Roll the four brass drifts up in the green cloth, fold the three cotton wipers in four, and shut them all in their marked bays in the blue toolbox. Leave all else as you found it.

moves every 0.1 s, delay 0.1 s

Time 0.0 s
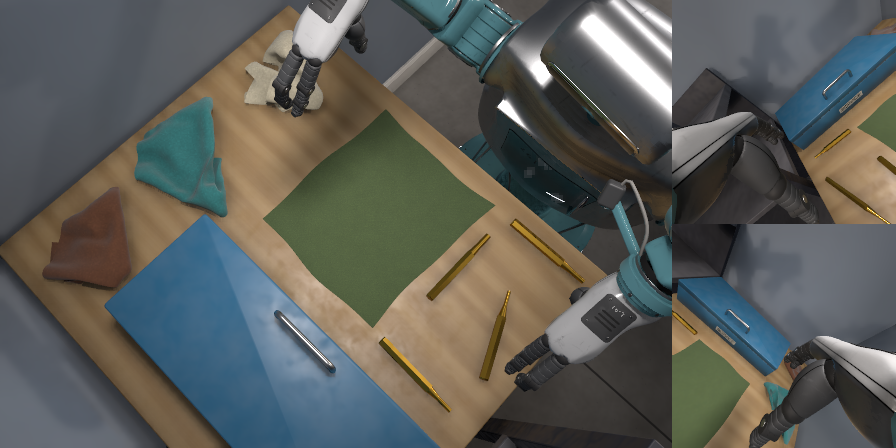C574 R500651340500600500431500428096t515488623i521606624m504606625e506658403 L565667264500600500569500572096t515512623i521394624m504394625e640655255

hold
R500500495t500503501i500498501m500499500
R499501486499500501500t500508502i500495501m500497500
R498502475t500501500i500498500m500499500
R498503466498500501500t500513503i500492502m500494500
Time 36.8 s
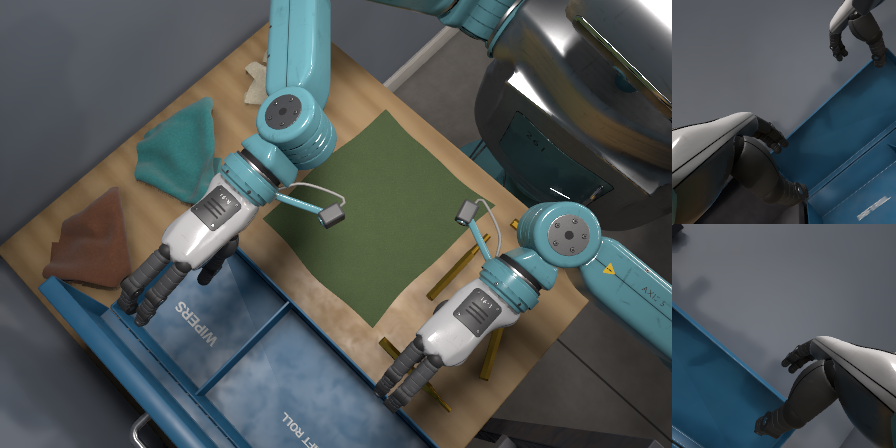C574 R459652274453574452448433447080t515499624i521594625m504595625e499646382 L522661253457579456555561556060t515490624i521416626m504416625e617654250

L498500490 B492495500
L498499489 B491494500
L498500488 B490493500
L498500487 B489493500
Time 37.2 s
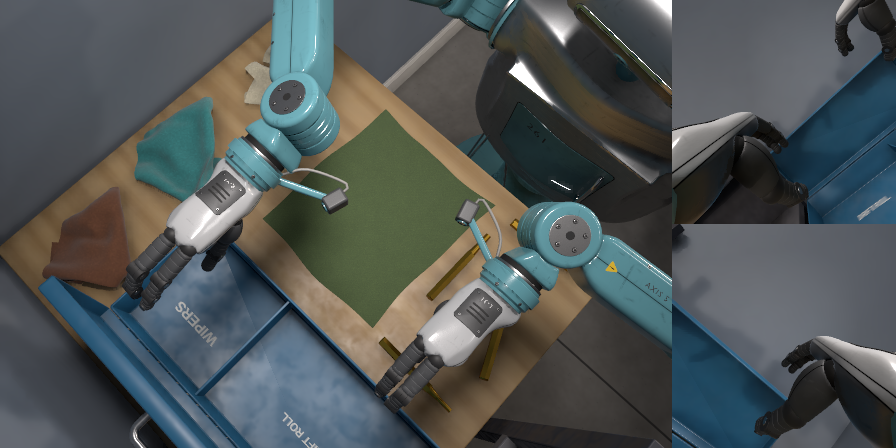C574 R460652279453574452448433447080t515499624i521594625m504595625e500646387 L522661253457579456555561557060t515490624i521416626m504416625e620654254

L498500486 B488492500
L498500484 B487492500
L497500484 B487492500
L497500484 B487491500
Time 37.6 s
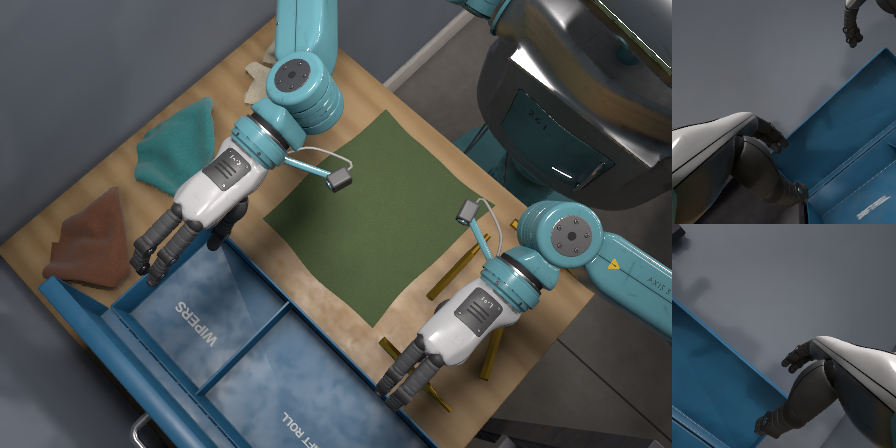C574 R462652285453574452448433447080t515499624i521594625m504595625e501646394 L522661253458579456555561557060t515490624i521416626m504416625e622656259

L497500484 B487491500
L497500485 B487491500
L497500485 B487492500
L497500484e502500498 B487492500
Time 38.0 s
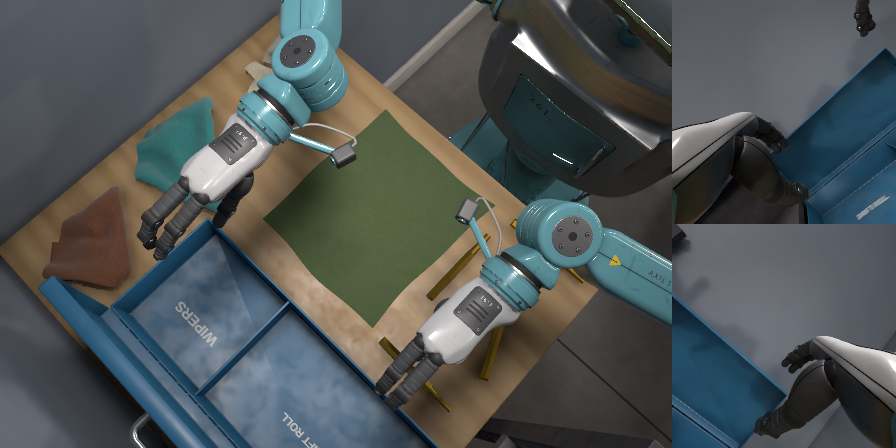C574 R463652292453574452448433447080t515499624i521594625m504595625e502646401 L522661253458579456555561557060t515490624i521416626m504416625e624658265

L498500485 B488492500
L498499486 B489492500
L498500487 B490493500
L498500488 B490494500
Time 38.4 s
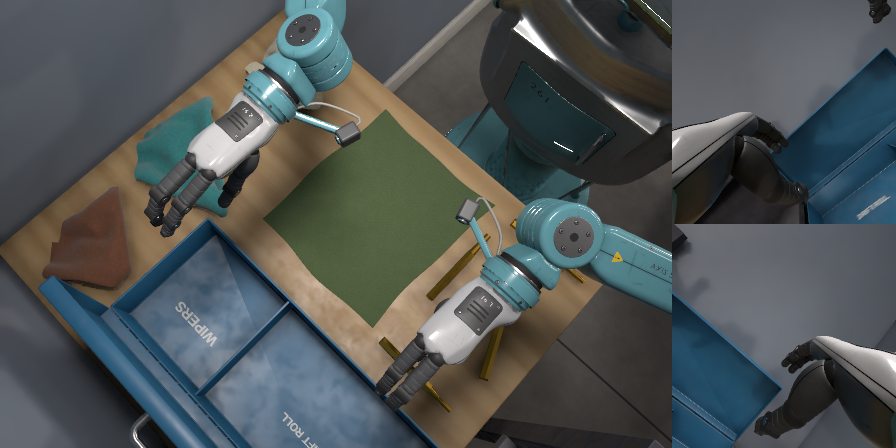C574 R464652298453574452448433447080t515499624i521594625m504595625e503646407 L522661253458579456555561557060t515490624i521416626m504416625e625658270

L498500489 B491494500
L498500492 B493495500
L498500494 B494496500
L499501494 B495497500
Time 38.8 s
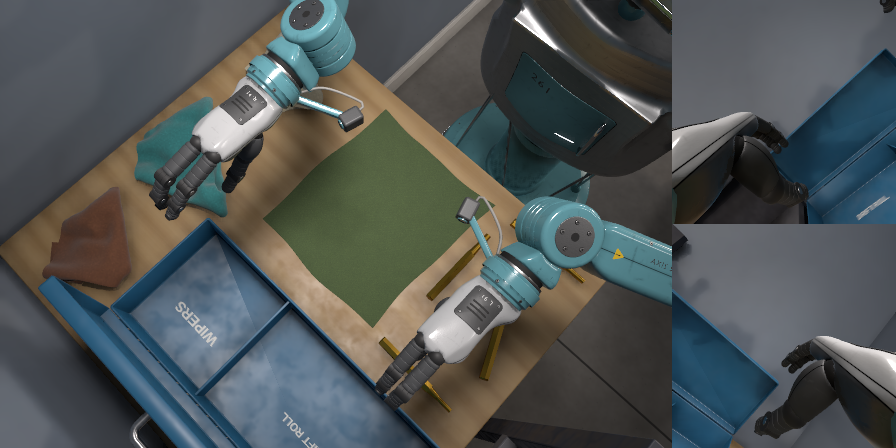C574 R464652302454574452448433447080t515499624i521594625m504595625e504646411 L522661253457579456555561557060t515490624i521416626m504416625e626659274

L500500496 B497498500
L500500497
hold
hold
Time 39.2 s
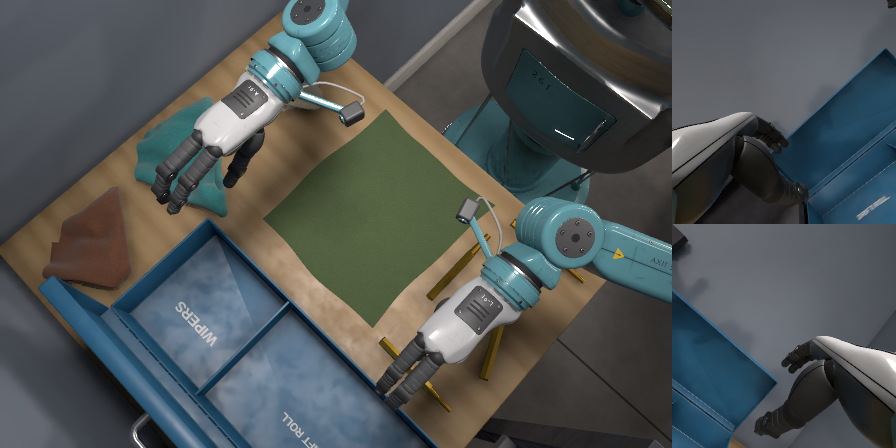C574 R465652303454574452448433447080t515499624i521594625m504595625e504646412 L522661253457579456555561557060t515490624i521416626m504416625e626659275

hold
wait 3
R500499500 L500501500
R500497500
R501494501e499500500 Le501497501
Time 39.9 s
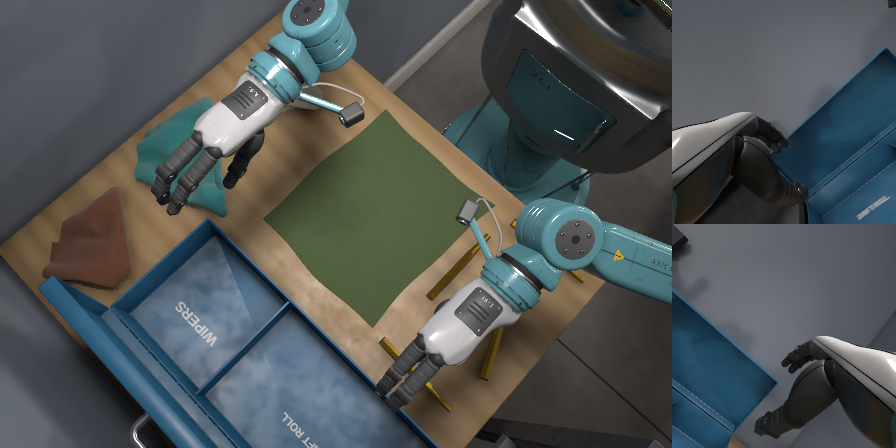C574 R465652303454574452448433447080t515499624i521594625m504595625e504646411 L522662253457579456555561557060t515490624i521416626m504416625e626659275

R501492501e499499500 Le501495502
R500490501e500496500 L500500500e502495502
R500489500e501493499 Le502495502
R501488500e502491500 Le502493502
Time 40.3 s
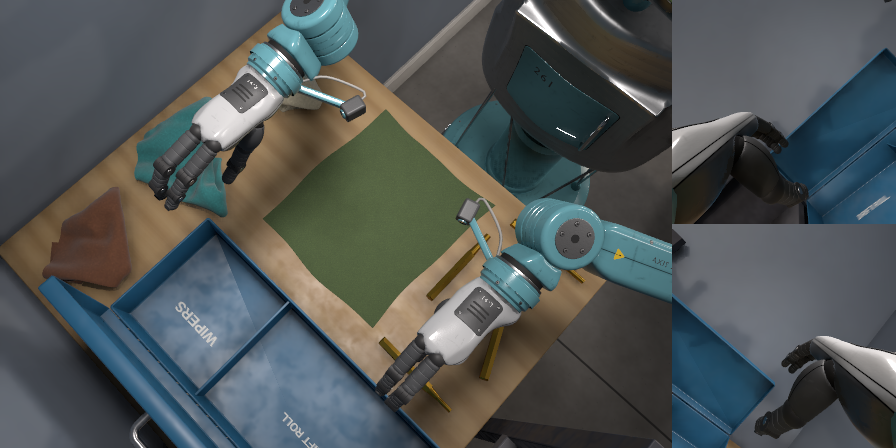C574 R465648303454574452448433447080t515499624i521594625m504595625e504644411 L522661253457579456555562556060t515490624i521416626m504416625e627657276

R501487500e503490500 Le502493503
R500485500e504488499 Le502492503
R500482500e504486499 Le503490503
R500481500e505485499 L500501500e503490504
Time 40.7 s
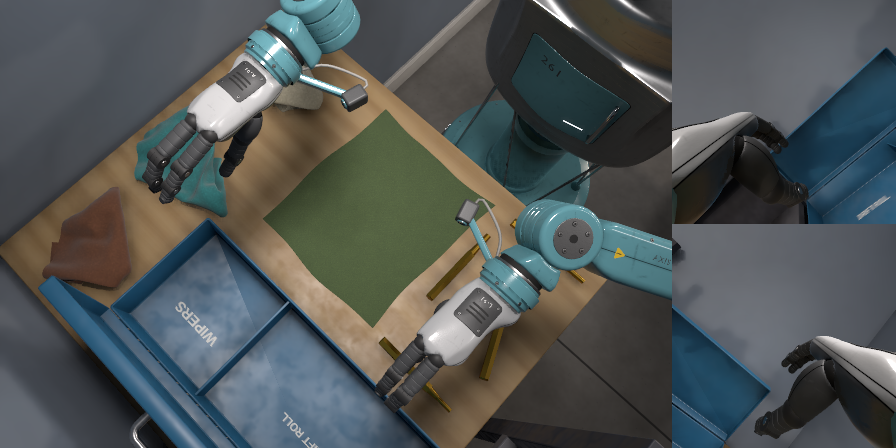C574 R465642304453574452448433447080t515499624i521594625m504595625e506639411 L522662253457579456555561557060t515490624i521416626m504416625e628653277

R500480500e505483499 Le503489504
R500480500e506483499 L500502500e502490504
R500478500e506482499 Le502490504
R500478500e506481499 Le502490504
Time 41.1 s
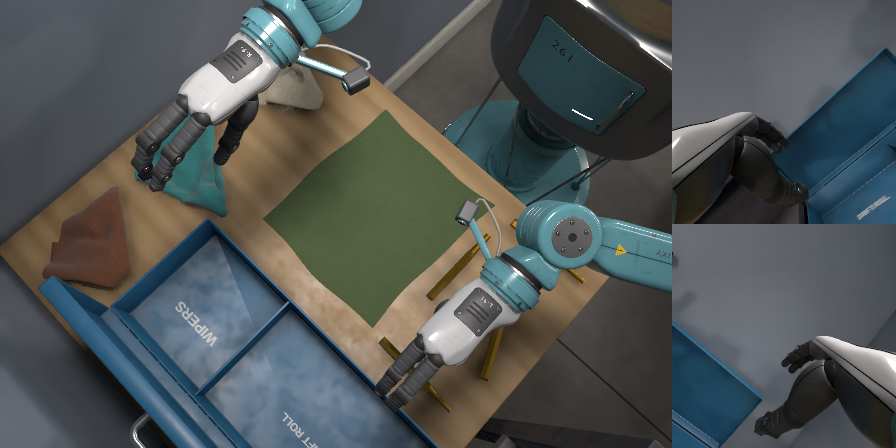C574 R465633304454574452448433447080t515499624i521594625m504595625e508631410 L522662253457579456555561556060t515490624i521416626m504416625e629649279

R500477500e506480499 Le502488505
R500478500e506480499 Le502488505
R500478500e507480499 Le501488505
R499477500e506481498 Le501490505
